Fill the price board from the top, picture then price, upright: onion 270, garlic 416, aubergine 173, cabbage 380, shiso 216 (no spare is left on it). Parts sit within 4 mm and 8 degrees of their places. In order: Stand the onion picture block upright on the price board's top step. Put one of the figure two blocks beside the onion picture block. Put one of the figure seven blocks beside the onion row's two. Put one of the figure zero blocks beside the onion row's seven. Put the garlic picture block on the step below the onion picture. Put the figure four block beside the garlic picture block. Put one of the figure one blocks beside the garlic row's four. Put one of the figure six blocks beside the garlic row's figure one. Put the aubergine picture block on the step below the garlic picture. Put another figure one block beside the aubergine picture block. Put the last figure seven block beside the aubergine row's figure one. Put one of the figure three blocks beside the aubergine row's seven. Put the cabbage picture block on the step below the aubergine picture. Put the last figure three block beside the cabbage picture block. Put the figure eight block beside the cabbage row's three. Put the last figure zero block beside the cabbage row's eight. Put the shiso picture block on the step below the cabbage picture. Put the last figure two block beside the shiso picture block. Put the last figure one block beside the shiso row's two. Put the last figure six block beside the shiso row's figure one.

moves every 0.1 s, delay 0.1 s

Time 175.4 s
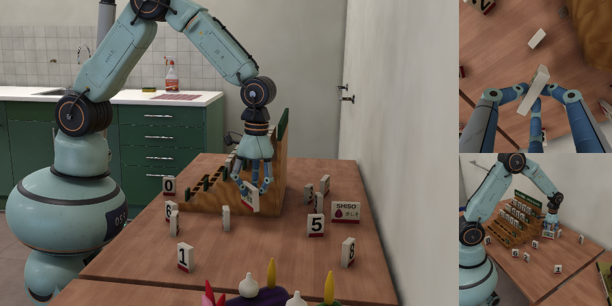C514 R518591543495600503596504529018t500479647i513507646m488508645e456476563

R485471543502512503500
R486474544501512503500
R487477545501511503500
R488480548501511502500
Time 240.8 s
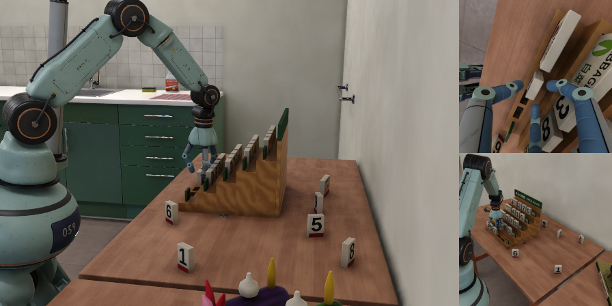C514 R481604629495600503597506476045t500469646i526515647m473515647e432486589

R491481469500494499500
R489485455500491499500
R490489447500489499500
R493492445500488500500
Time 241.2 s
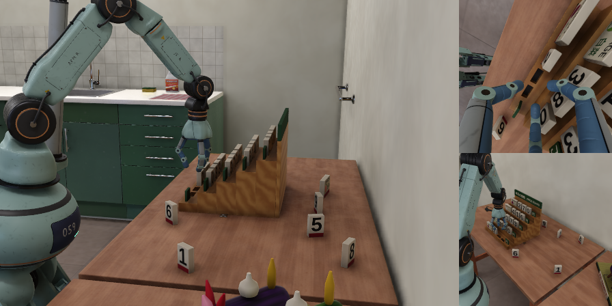C514 R478598612496600503599504487045t500469646i526515647m473516646e425477578

R497495444500488500500
R499497444499488499500
R501499445499488499500
R502500444499488500500
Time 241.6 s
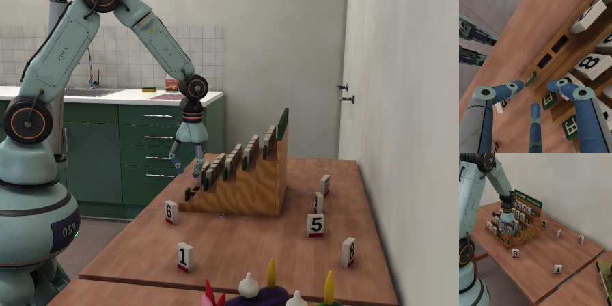C514 R477597585497600503600503508045t500469646i526515647m473516646e421472567

R503501444499488500500
R503502445499488499500
R504503446499488499500
R504503445499488499500
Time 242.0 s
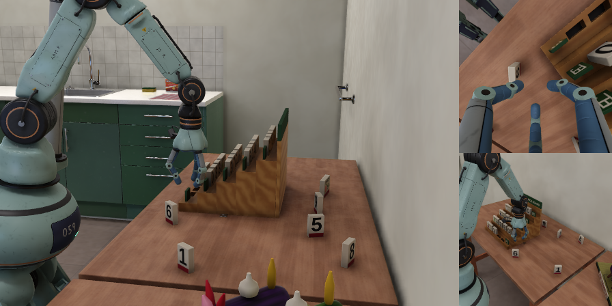C514 R478598564497600502597502523045t500469646i526515647m473516646e420472558

R505504445499488499500
R505504445499489499500
R504505445499489499500
R504505445499488499500
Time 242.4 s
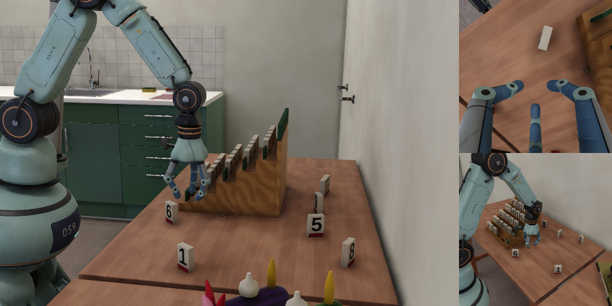C514 R479599540498600502592501540045t500469646i526515647m473516646e422473550

R504505445499488500500
R504506446499489500500
R505506446499489499500
R504505446499489499500
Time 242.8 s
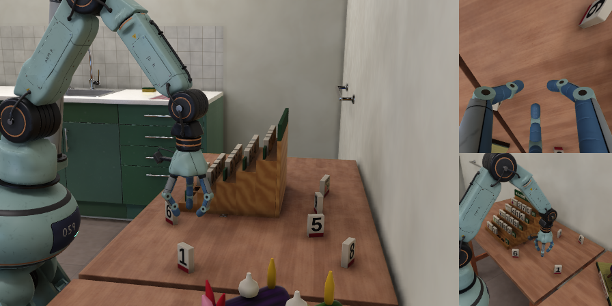C514 R481601516499600501583500555045t500469646i526515647m473516646e425477540

R503505449499489499500
R503505455499491499500
R503504467499493500500
R502503479499495500500
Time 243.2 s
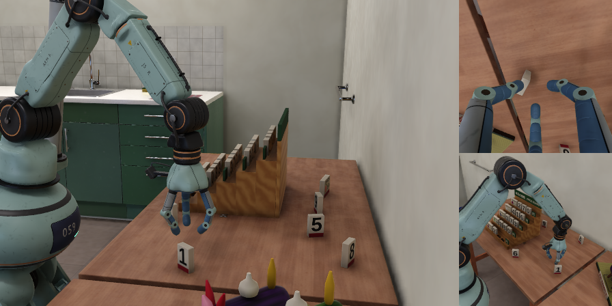C514 R482603496499600501575500566045t500469646i526515647m473516646e428482531

R500501490
R500500497
hold
hold
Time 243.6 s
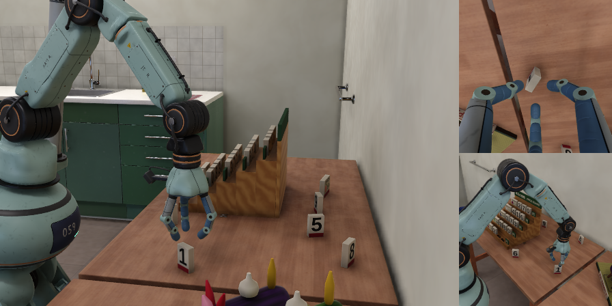C514 R482604494500600500574500568045t500469646i526515647m473516646e428483530

hold
R501507499499500500500
R501515499
R501520500
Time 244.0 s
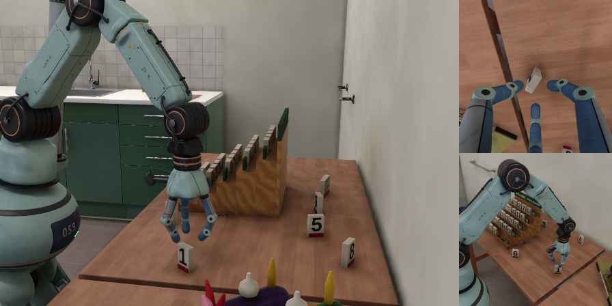C514 R482607494499600499574501568045t500469646i526515647m473516646e430484529

R500522500
R500518500
R500513500
R500507500
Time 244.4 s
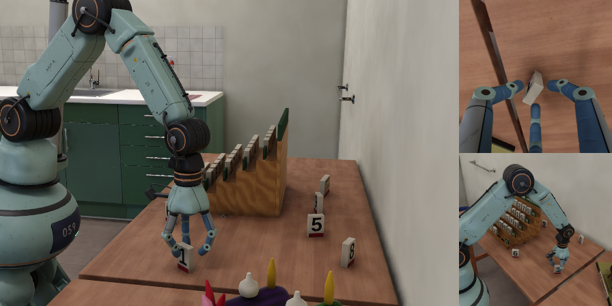C514 R482615494499600499574501568045t500469646i526515647m473516646e433488527

hold
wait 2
Rt500510500i492496501m507496501
hold
Ri492495501m508495501
